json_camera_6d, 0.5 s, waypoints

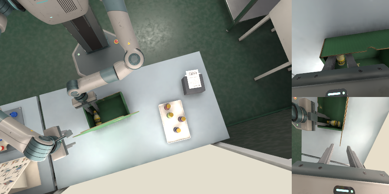R -372 203 854, -2 10 99, 37 92 -9, 50. L -324 90 1100, 16 52 84, 93 -37 5, 31. Base. Camera 1132, 0 -15 -99
{"right": {"position": [-0.372, 0.203, 0.854], "rotation": [0.929, -0.367, 0.053, 0.370, 0.925, -0.086], "gripper": 0.050}, "left": {"position": [-0.324, 0.090, 1.100], "rotation": [-0.339, -0.772, 0.538, 0.928, -0.369, 0.054], "gripper": 0.031}, "base": [0.000, 0.000, 0.000]}

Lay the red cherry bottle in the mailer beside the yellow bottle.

{"right": {"position": [-0.373, 0.203, 0.854], "rotation": [0.929, -0.367, 0.055, 0.370, 0.925, -0.086], "gripper": 0.050}, "left": {"position": [-0.264, 0.055, 1.004], "rotation": [-0.661, -0.674, 0.330, 0.749, -0.572, 0.334], "gripper": 0.034}, "base": [0.000, 0.000, 0.001]}
